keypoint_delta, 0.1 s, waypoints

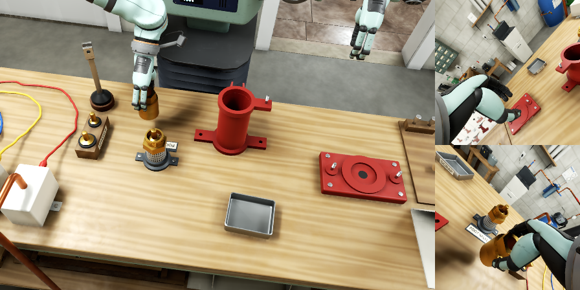R -132 691 634, 0 100 0, -25 0 -97, 44, tips 12 11 105, 17 68 105, 3 67 105. L 328 493 628, 0 100 0, 14 0 99, 28, tips 13 -19 104, 18 -60 105, 4 -60 105. Base. Camera 803, 5 81 59, 100 -7 0

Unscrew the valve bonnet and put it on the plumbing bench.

R500537502496501487502501515t503534490i499476495m501486497 L500500500500500505499500496t500501500i500500500m500500500 B500500500
